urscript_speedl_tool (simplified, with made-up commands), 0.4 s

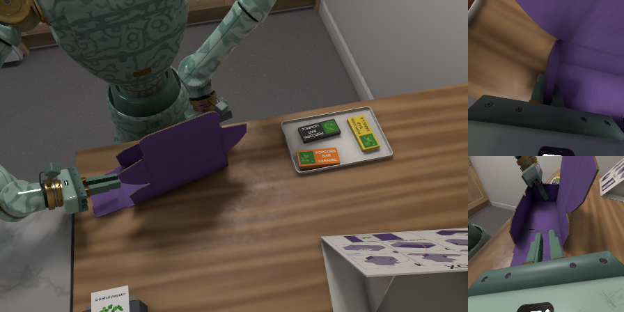R -307 807 408, 85 35 40, 50 -28 -82, 13. L -57 849 532, 24 85 -48, -90 1 -43, 9. Base. Camera 876, -1 86 51, 100 2 0

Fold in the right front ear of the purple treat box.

right: speedl(in_tool([0.073, -0.169, -0.015, 0.31, -0.52, -1.68]), a=5)
right: rq_move(243)
left: speedl(in_tool([0.000, 0.000, 0.000, 0.00, 0.00, 0.00]), a=5)
left: rq_move(255)
set_base([0.000, 0.000, 0.000])
